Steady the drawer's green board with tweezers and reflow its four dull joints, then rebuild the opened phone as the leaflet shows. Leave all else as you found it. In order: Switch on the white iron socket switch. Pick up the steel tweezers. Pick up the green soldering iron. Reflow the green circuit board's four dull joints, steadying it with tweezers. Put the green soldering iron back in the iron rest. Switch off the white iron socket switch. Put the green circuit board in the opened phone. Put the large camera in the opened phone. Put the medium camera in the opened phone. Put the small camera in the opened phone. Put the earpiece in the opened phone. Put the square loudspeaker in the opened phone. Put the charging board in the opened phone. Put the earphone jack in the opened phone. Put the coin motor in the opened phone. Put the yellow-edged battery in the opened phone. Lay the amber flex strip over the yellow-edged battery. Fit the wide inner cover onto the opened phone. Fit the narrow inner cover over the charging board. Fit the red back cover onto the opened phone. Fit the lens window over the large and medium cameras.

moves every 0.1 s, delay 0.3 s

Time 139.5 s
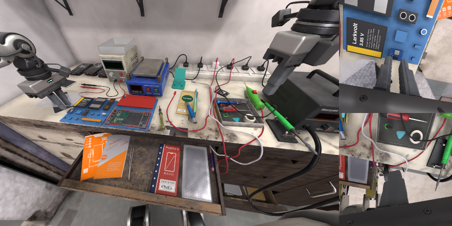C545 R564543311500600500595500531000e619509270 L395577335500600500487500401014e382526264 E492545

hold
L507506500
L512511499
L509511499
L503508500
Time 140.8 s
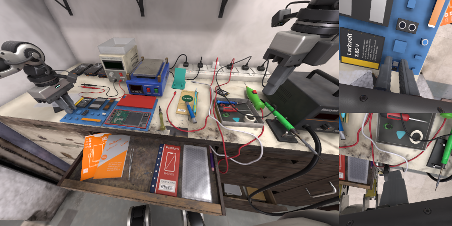C545 R564543311500600500595500531000e619509270 L398582335500600500487500401014e382528264 E492545

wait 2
L502497500
L505494499
L517493498
L530493496
L542495494501501500500
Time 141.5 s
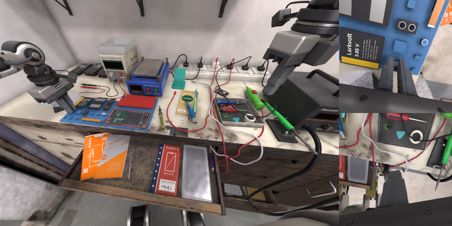C545 R564543311500600500595500531000e619509270 L398582335500600500487500401009e382528264 E492545

L550497492e506495508
L553498492501500499500
L554497492
L554498492
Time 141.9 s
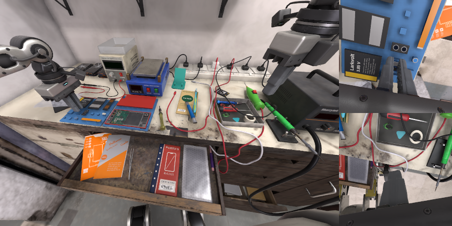C545 R564543311500600500595500531000e619509270 L410579333500600501487501401009e383527266 E492545

L554499492500500499500
L554501492501500498500
L554501492
L554501493e527496523
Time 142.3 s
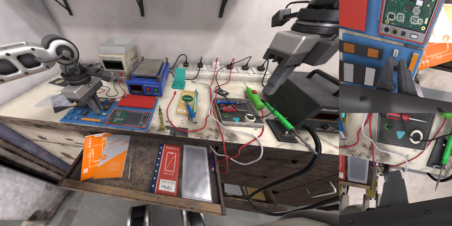C545 R564543311500600500595500531000e619509270 L434578330501600502487502401009e388525272 E492545

L553502493501501499500
L550502493
L546504493501500499500
L533506495
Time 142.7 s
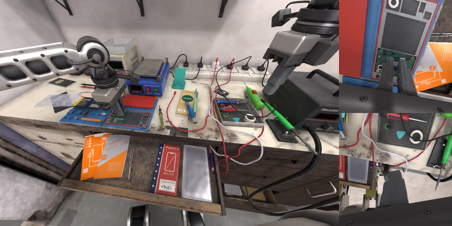C545 R564543311500600500595500531000e619509270 L457578326502600502487503401009e398525282 E492545

L518506497
L507505499
L502503500
hold
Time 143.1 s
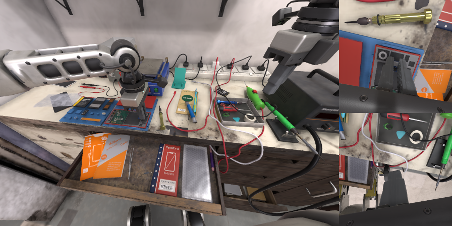C545 R564543311500600500595500531000e619509270 L476579324503600504486504401009e410524289 E492545

hold
hold
hold
hold
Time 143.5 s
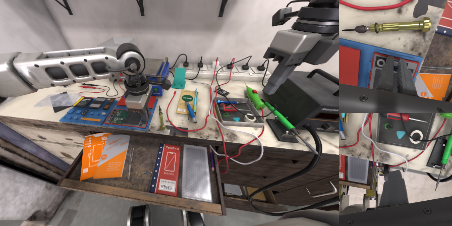C545 R564543311500600500595500531000e619509270 L478581323503600504486504401009e411525290 E492545

L500502500
L500504501
L500504500
L500503500
L499501499
L498501499
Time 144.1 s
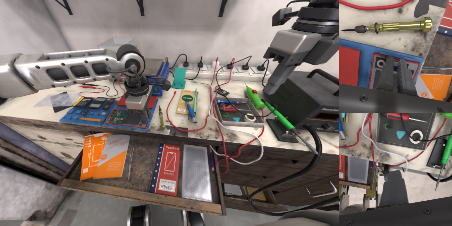C545 R564543311500600500595500531000e619509270 L478582324503600504486504401009e411526290 E492545

L497501498
hold
hold
hold
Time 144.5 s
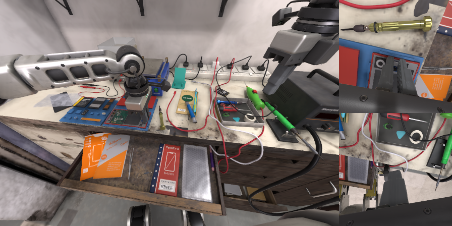C545 R564543311500600500595500531000e619509270 L478582323503600504486504401009e411526290 E492545

L500501500
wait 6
L500501500500500500504
hold
hold
L500501500
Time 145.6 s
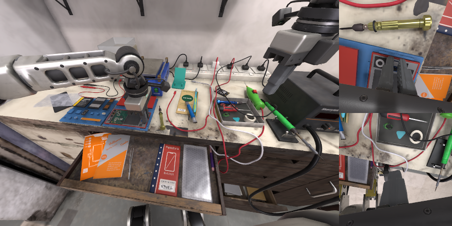C545 R564543311500600500595500531000e619509270 L477582323504600504486504401009e410526290 E492545

L500498500
L500494500
L497489501500496500500
L490486501499489500500
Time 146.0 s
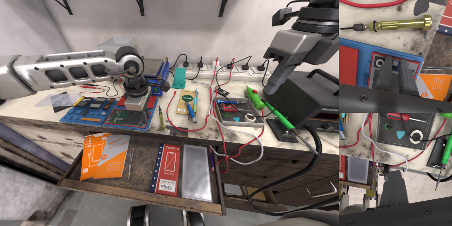C545 R564543311500600500595500531000e619509270 L477582323504600504486504401013e410526290 E492545

L479487502499479500506
L469491502499469500500
L463494502498462500500
L461496502498460500500
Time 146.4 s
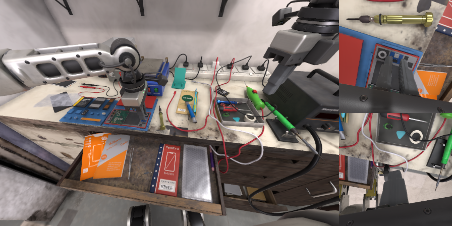C545 R564543311500600500595500531000e619509270 L474577323503600503498503400013e409524289 E492545

L460498502498460500500e476495481
L460499502499459500500
L460499503499459501500
L460501502498459501500
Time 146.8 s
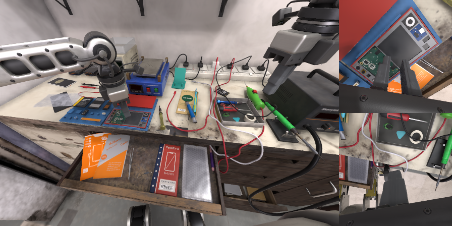C545 R564543311500600500595500531000e619509270 L458575324502600502551501414019e400523282 E492545

L463502502499462501500
L469503502499468501500
L478503502499478501500
L489503501500489500500
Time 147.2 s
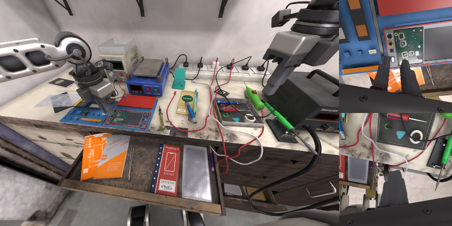C545 R564543311500600500595500531000e619509270 L441576325501600500591499459019e391523274 E492545

L496502500500496500500
hold
L500501500
hold
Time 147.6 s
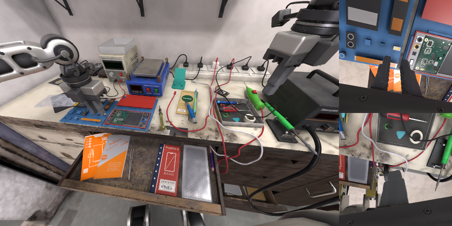C545 R564543311500600500595500531000e619509270 L433577326500600500599500486019e387523270 E492545

hold
hold
L501505506
L501511512
L501512510
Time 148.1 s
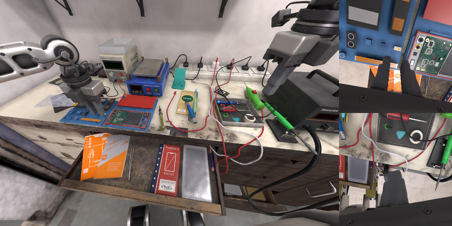C545 R564543311500600500595500531000e619509270 L433577326500600500599500486019e387524270 E492545

L500508504
L500504500
L500503500
hold
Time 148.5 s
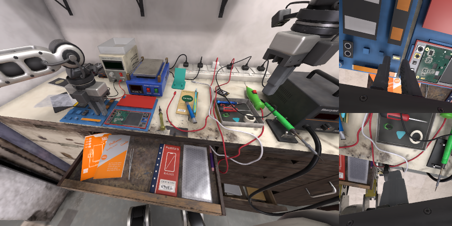C545 R564543311500600500595500531000e619509270 L433581329500600499599500486019e389525272 E492545

hold
L500499500500499500492
hold
L500500500
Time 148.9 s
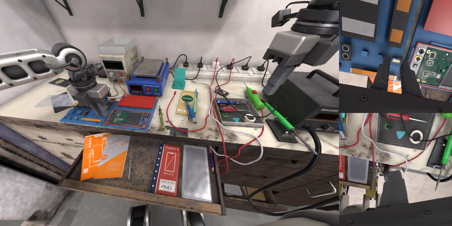C545 R564543311500600500595500531000e619509270 L433582329500600500599500486019e389526272 E492545

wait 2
L502497499
L505494498
L516492496
L528492492
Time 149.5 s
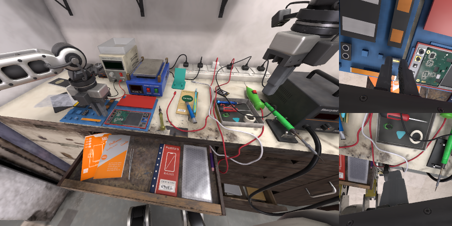C545 R564543311500600500595500531000e619509270 L433582329500600500599500487013e389526272 E492545

L540493489499501499500
L548496487498501499500e518493517
L552499485498500499500
L552500485498500499500
